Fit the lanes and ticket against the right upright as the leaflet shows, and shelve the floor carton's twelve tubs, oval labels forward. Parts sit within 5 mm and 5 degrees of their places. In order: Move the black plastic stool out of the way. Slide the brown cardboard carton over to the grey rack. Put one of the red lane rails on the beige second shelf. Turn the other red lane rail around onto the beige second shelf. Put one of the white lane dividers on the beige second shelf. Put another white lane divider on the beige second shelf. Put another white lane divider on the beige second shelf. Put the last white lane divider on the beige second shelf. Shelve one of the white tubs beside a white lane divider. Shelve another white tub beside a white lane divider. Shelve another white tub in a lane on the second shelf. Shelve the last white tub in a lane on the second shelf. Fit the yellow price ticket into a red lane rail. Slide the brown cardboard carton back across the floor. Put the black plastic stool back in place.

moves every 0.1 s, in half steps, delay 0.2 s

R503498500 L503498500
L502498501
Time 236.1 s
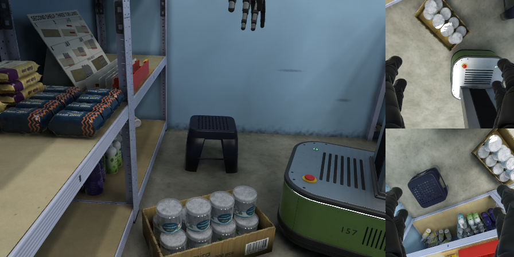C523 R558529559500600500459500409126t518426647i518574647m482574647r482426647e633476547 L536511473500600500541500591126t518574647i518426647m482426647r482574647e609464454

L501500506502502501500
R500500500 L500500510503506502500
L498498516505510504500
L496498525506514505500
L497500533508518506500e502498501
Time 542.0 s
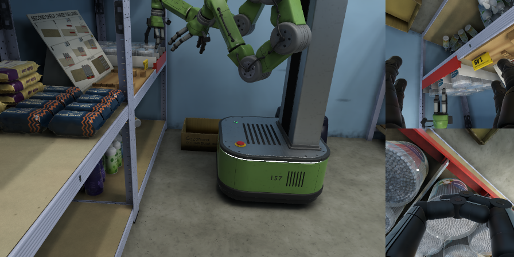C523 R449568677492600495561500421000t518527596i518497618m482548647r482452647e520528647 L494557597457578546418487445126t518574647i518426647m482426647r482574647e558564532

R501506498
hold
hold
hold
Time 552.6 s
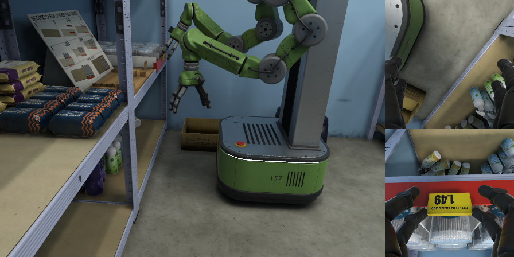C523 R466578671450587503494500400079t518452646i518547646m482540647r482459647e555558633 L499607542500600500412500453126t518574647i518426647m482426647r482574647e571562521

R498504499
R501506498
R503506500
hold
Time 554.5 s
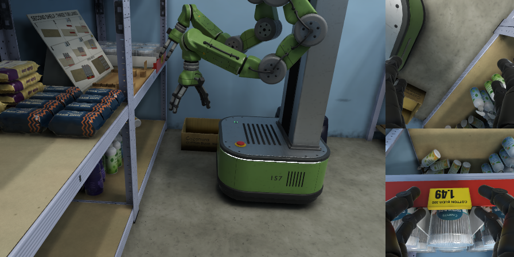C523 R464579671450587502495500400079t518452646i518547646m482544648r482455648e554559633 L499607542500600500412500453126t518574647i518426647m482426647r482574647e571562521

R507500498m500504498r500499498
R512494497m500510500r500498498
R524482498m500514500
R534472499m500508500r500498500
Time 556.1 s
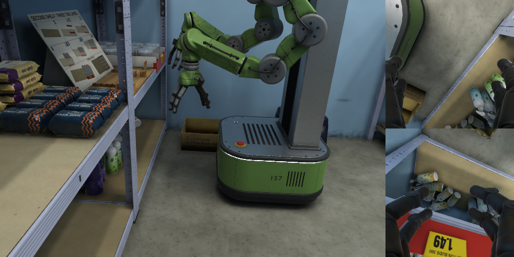C523 R478596678469595498540511409052t518466646i518534646m482534647r482466647e556558634 L499607542500600500412500453126t518574647i518426647m482426647r482574647e571562521

R566594516514432483500t500502500i500499500m500498500r500502500
R573594511512432484500t500508498i500488497m500488496r500512496
R579594506511430486500t500502500i500498500m500498500r500503500
R583588504510432487500t500504501i500496501m500496501r500504501
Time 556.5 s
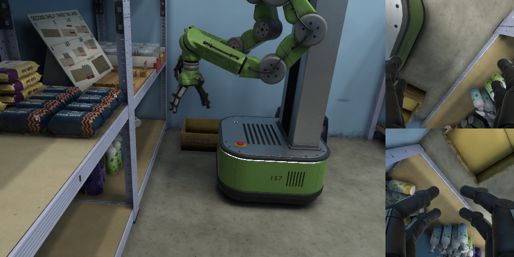C523 R490617683485599497580510440027t518479646i518522646m482521647r482479647e557561635 L499607542500600500412500453126t518574647i518426647m482426647r482574647e571562521

R577580502507440488500t500503499i500495499m500496499r500504499
R566566500506448489500t500515494i500478491m500478491r500522491
R548548500503462492500t500503499i500496499m500496499r500504499
R531532499502476494500t500497502i500505502m500506502r500494502 L500500500500502500500
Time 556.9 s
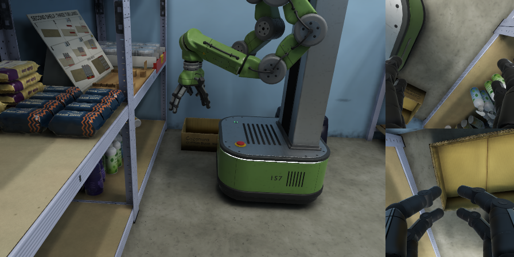C523 R507636685496600499599504486019t518483646i518518646m482517646r482484646e563564631 L499607542500600500412500453126t518574647i518426647m482426647r482574647e571562521

R514514501502488497500t500492504m500510504r500489504
hold
R500498500i500503501
hold
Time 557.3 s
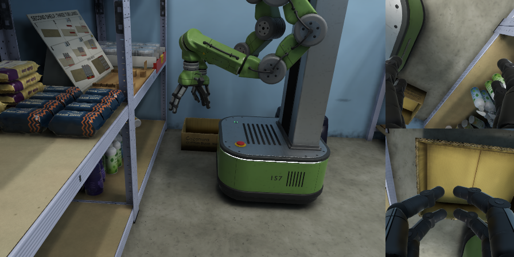C523 R515644685500600500600500507014t518485646i518514645m482514645r482486646e565566629 L499607542500600500411500454126t518574647i518426647m482426647r482574647e571562521

B499500500
B493502498
B482506493
B468510488
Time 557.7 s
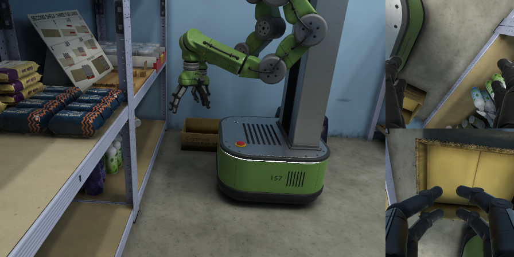C523 R515645685500600500600500507018t518483647i518517646m482516646r482483646e566566629 L499607542500600500411500454126t518574647i518426647m482426647r482574647e571562521

B456514485
B447516482
B442518480
B440519479
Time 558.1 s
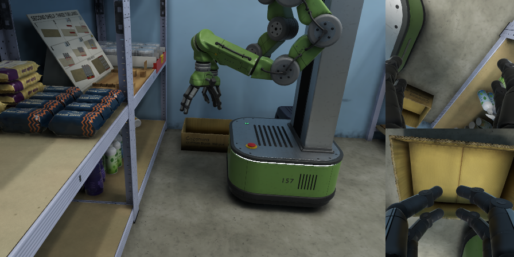C523 R534644682500600500600500503018t518483647i518517646m482516646r482483646e579566625 L513607540500600500409500458126t518574647i518426647m482426647r482574647e582562517

B442519479
B447517480
B455514484
B464511488
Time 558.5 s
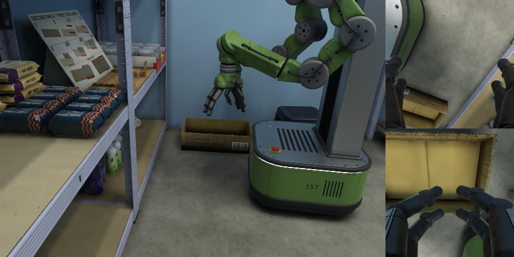C523 R565644676500600500600500497018t518483647i518517646m482516646r482483646e607566617 L536607535499600500407499463126t518574647i518426647m482426647r482574647e603562509

B477507492
B490503496
hold
hold
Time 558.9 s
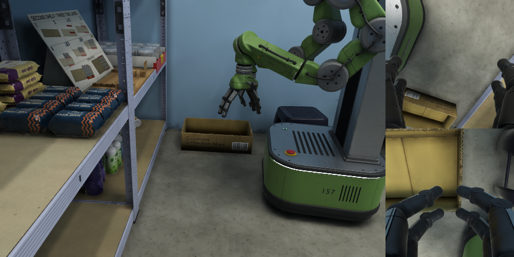C523 R582644672500600500600500493018t518483647i518517646m482516646r482483646e624566610 L548606532499600500406499466126t518574647i518426647m482426647r482574647e616562502

hold
hold
hold
hold
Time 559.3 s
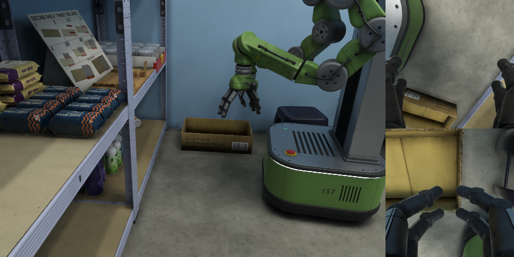C523 R582644672500600500600500493018t518483647i518517646m482516646r482483646e625566610 L547607532500600500406500466126t518574647i518426647m482426647r482574647e616562502

R510532500
R520570500
R528598499
R530606501
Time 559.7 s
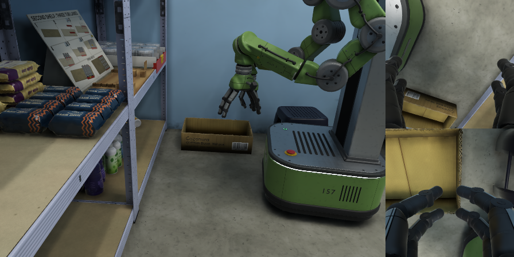C523 R583649672501600500600499493018t518483647i518517646m482516646r482483646e625566610 L548607532500600500406500466126t518574647i518426647m482426647r482574647e616562502

R527598498
R520582498
R511568499
R506560499
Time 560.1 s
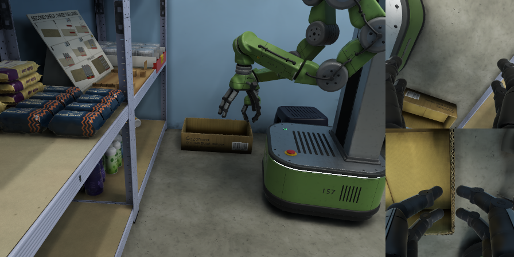C523 R588670672501600499600499493018t518483647i518517646m482516646r482483646e624571613 L548607532500600500406500466126t518574647i518426647m482426647r482574647e616562502

R503552500
R501542498
R500524500
hold
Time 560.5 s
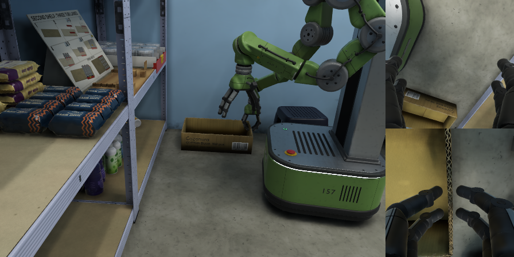C523 R590683672501600500600499493018t518483647i518517646m482516646r482483646e621574618 L548607532500600500406500466126t518574647i518426647m482426647r482574647e616562502

hold
hold
Rt500505500i500496500m500496500r500504500
hold
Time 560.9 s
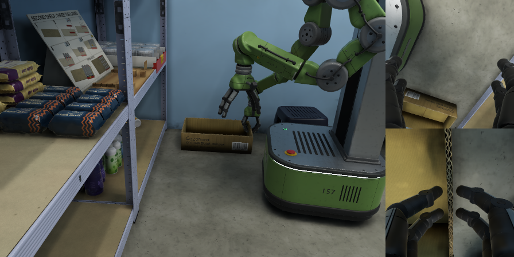C523 R589685672500600500600500493018t518483647i518517646m482516646r482483646e620574620 L548607532500600500406500466126t518574647i518426647m482426647r482574647e616562502

Rt500505500i500495500m500496500r500505500
Rt500505500i500495500m500496500r500505500
Rt500505500i500495500m500496500r500505500
Rt500505500i500495500m500496500r500505500
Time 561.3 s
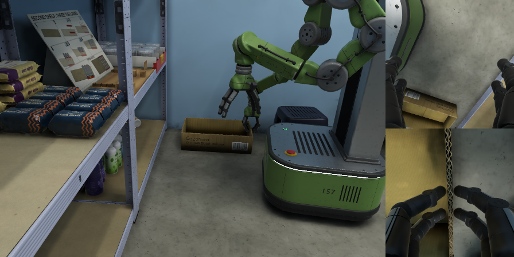C523 R589685672500600500600500493009t518488647i518513646m482513646r482487646e620574620 L548607532500600500406500466126t518574647i518426647m482426647r482574647e616562502

Rt500500499i500495500m500495500r500505500
Rt500506497i500493497m500494497r500507497
Rt500517491i500478488m500479488r500521488
Rt500527485i500466477m500467478r500534477
Rt500528482i500463473m500463474r500537473
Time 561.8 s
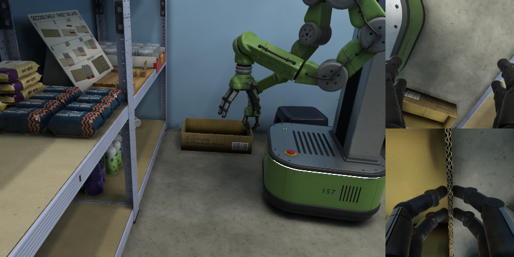C523 R589685672500600500600500493002t518491647i518509647m482509646r482491647e620574620 L548607532500600500406500466126t518574647i518426647m482426647r482574647e616562502

Rm500464475r500536474
Rt500527483i500463474r500536475
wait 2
B499502503
B496509512
B492518525
B488528538
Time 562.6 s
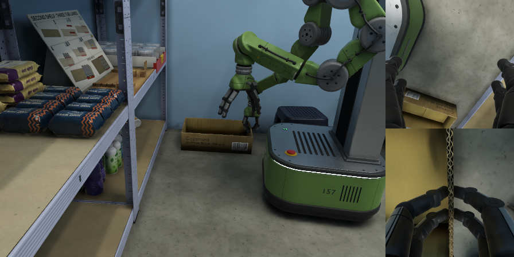C523 R589685671500600500600500494000t518493646i518508646m482508645r482493645e620574619 L548607531500600500406500466126t518574647i518426647m482426647r482574647e616562502

B483537550
B479544560
B476549568
B474552574
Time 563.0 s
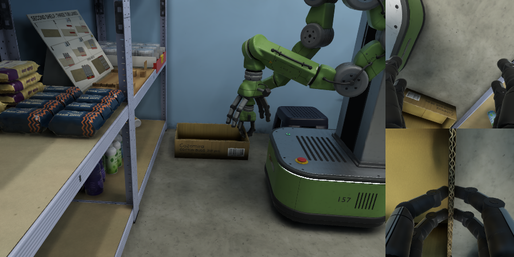C523 R578685650500600500600500506000t519494646i518509646m482507645r482492646e616574605 L554607506500600500411500454126t518574647i518426647m482426647r482574647e624562488

B473554577
B473555576
Rt500525484m500465476r500537474 B473554574
B475550570
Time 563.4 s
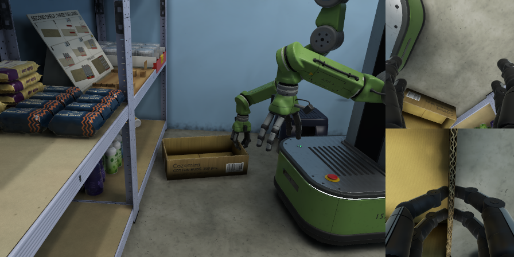C523 R565685610500600500596500527000t519494646i518509646m482507645r482492646e612574575 L573607464500600500423500436126t518574647i518426647m482426647r482574647e645562462

B478545563
B482539554
B486531543
B490522531
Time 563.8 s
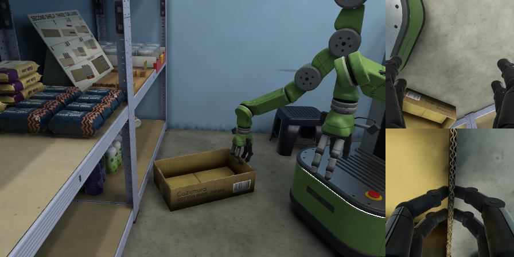C523 R562685571500600501589500546000t519494645i518509646m482507645r482492646e614574546 L599607430500600500437500422126t518574647i518426647m482426647r482574647e670562442

B494512517
hold
hold
hold
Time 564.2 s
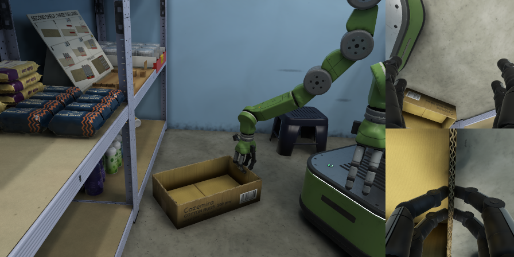C523 R562684556500600501585500553000t519494646i518509646m482507645r482492646e617574532 L611607418499600500444500417126t518574647i518426647m482426647r482574647e683562435

hold
hold
Rt499525485i500462473
hold
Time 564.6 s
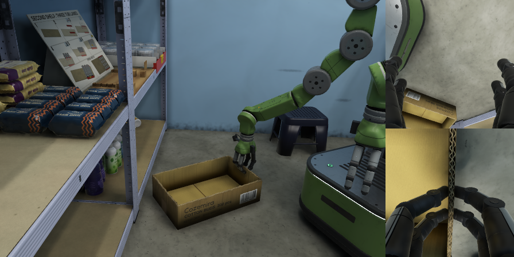C523 R562685557500600500585500553000t519494646i518509646m482507645r482492646e617574532 L610607419500600500444500417126t518574647i518426647m482426647r482574647e683562435

hold
R501498486500500500500
R500498464500502500500
R499498436500504500500
R497498409500506500500
R500500393499506502500
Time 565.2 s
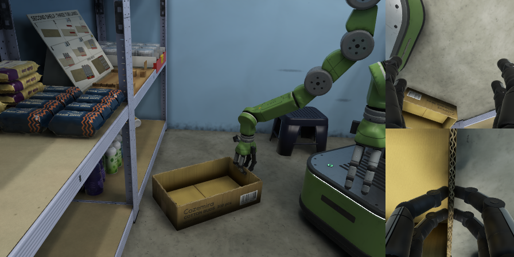C523 R562685553500600501585499552000t518494646i518509646m482507645r482492646e619574531 L610607419500600500443500418126t518574647i518426647m482426647r482574647e683562435

R499498388499506502500
R499498385497508500500
R499498385497508500500
R500498386497506500500
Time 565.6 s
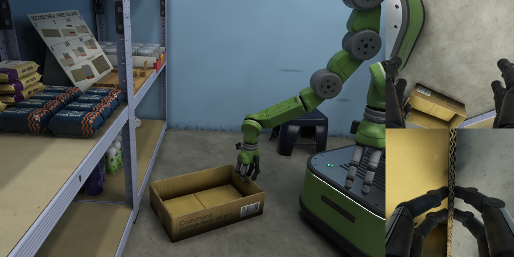C523 R562685532500600501588499548000t518494646i518509646m482507645r482492646e623575525 L610607419500600500443500418126t518574647i518426647m482426647r482574647e683562435

R497498386499506502500
R497498386499506502500
R498498392497506500500i500461471
R498498412498506499500
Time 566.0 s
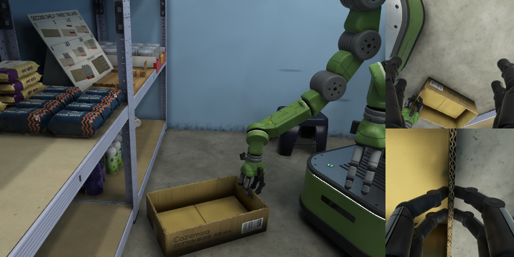C523 R562685508500600501591500542000t518494646i518509646m482507645r482492646e622576520 L610607419500600500443500418126t518574647i518426647m482426647r482574647e683562435

R497498432498504499500
R499498456497502500500
R500498474
R499498489
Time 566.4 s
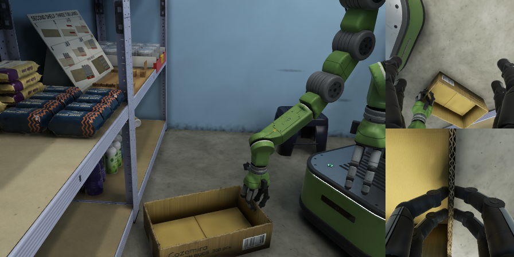C523 R562685489500600502593499538000t518494646i518509646m482507645r482492646e617575514 L610607419500600500443500418126t518574647i518426647m482426647r482574647e683562435

hold
R500498500
hold
hold
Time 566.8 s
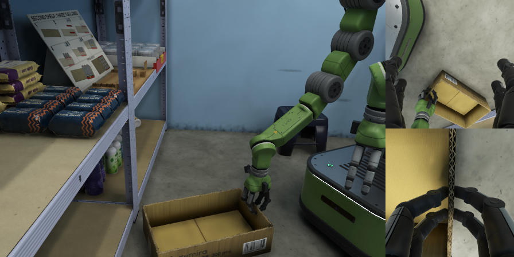C523 R562685485500600500593500537000t518494646i518509646m482507645r482492646e616575512 L610607419500600500443500417126t518574647i518426647m482426647r482574647e683562435

hold
R500496500t500513493i500478488m500481490r500521489 L489506507500506500500t500494500i500506500m500506500r500495500
Rt500501500i500499500m500499500r500501500 L477516513500512500500t500489500i500511500m500511500r500489500
R500496500t500499500i500501500m500501500r500499500 L465526519500518500500t500488500i500511500m500511500
R500494500t500499500i500501500m500501500r500499500 L457530522500522500500t500490500i500510499m500510499r500490499
R500494500t500498499i500501499m500501499r500499499 L451534527500526500500t500500501i500504501m500503501r500497501
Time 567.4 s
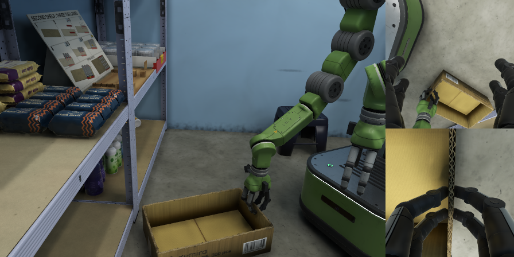C523 R562685485500600500593500538001t518493646i518510646m482508646r482491646e616575513 L608609420500600500440500420120t518568647i518432647m482432647r482568648e681563434

R500492500t500498499i500502499m500502499r500498499 L447538529500528503500t500490502i500519502m500518502r500482502
R500484500t500491500i500508500m500509500r500492500 L445538528500528503500t500503500i500502500m500502500r500498500
R500472500t500486501i500514500m500515501r500486500 L445538528500528503500t500499499
R501452506500502500500t500482501i500517501m500519501r500482501 L447538529500528503500t500500499i500500499m500500499r500500499
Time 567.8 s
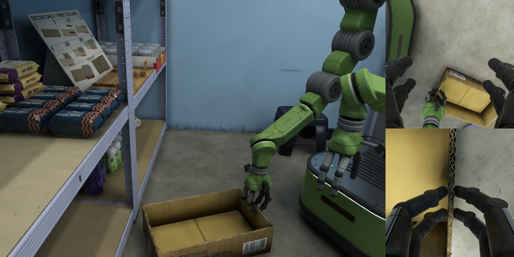C523 R562684485500600500593500538006t518490646i518512646m482510646r482489646e617575513 L597616425501600500426500432101t518560648i518443648m482442648r482558648e673566433

R495430516t500481500i500519500m500519500r500481500 L445540531500530503500t500485500i500520499m500520499r500480499
R488420541501506498500t500481500i500519500m500519500r500481500 L444538530500530503500t500497500i500502500m500502500r500498500
R480420568500510497500t500482500i500519500m500519500r500481500 L445538528502528501500t500503499i500492499m500492499r500507499
R478422584500514497500t500482500i500519500m500520500r500481500 L448536528502528501500r500514499
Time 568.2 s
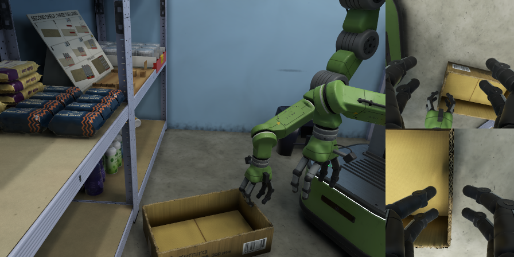C523 R561674487499600500593501537041t518471647i518529647m482528646r482472647e623574516 L585625431501600499414500449089t518555648i518450647m482450648r482551648e662567434

R476422590501514498500t500482500i500519500m500519500r500481500 L450534525500526503500
R474422592503514500500i500512500 L457530522500522503500
R474424589503514500500e497476510 L464526520500518503500
R478434577501512498500m500502500 L471520515500516503500
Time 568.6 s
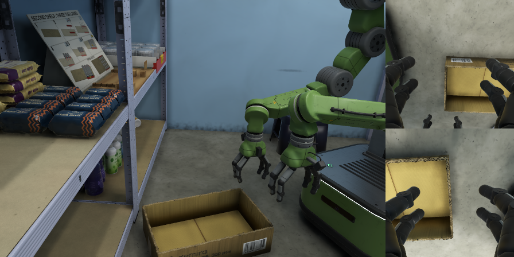C523 R557657503500600499596500529087t518448647i518551647m482551647r482449647e628571521 L574633437501600500405501468098t518558647i518443647m482443647r482557647e650567435

R482444565501510498500 L477514513500512503500
R488460549501508498500 L484512511500508503500
R491472531 L488508506500506503500
R496488515
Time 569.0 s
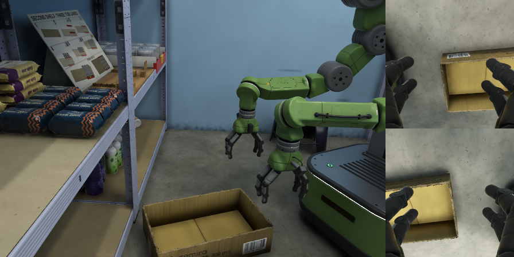C523 R552643519500600499598500520100t518442647i518557647m482558647r482442647e628567523 L567638441501600500402501479099t518558647i518442646m482442647r482558647e643565436

hold
R500498500
L500498500
hold
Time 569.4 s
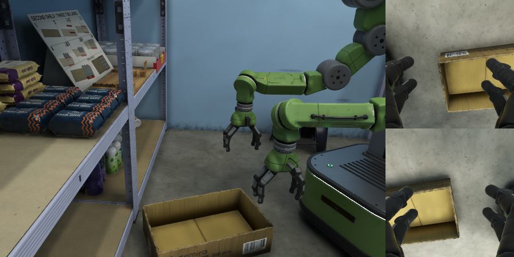C523 R551639523501600499598499519100t518442647i518557647m482558647r482442647e627566523 L566639442500600500402500482099t518558647i518442646m482442647r482558647e642564437

hold
B500500499
B501499495
B503497488
B505496481
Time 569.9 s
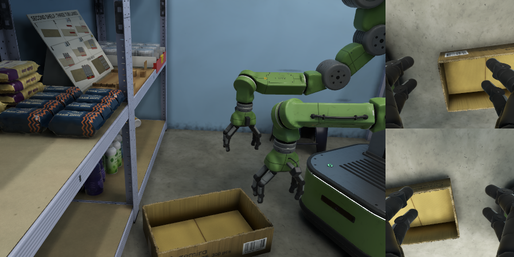C523 R550639523501600500598499518100t518442647i518557647m482558647r482442647e626566523 L565639442500600500402500482099t518558647i518442646m482442647r482558647e642564437

B507495476
B508494470
B509492464
B510491457
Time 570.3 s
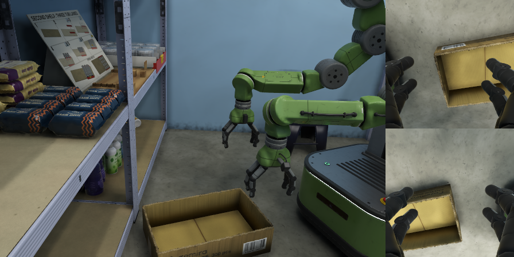C523 R550639532501600500599499513100t518442647i518557647m482558647r482442647e626566526 L560639449500600500401500488099t518558647i518442646m482442647r482558647e637564439

B512489452
B514488447
B515487442
B515487438
